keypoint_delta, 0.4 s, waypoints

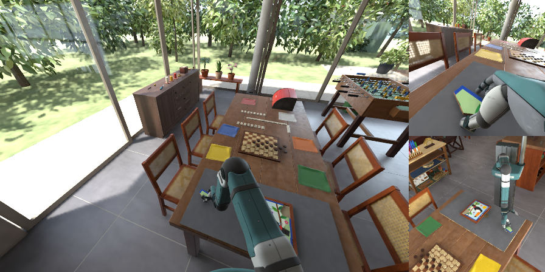R 19 928 557, -47 87 18, 34 -1 94, 44, tips 15 5 125, 15 85 126, 6 43 73. Base. Camera 1715, 0 61 79, 100 0 0

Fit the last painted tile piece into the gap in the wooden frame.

R490475502519515479514505515t500490500i500513500m500500500
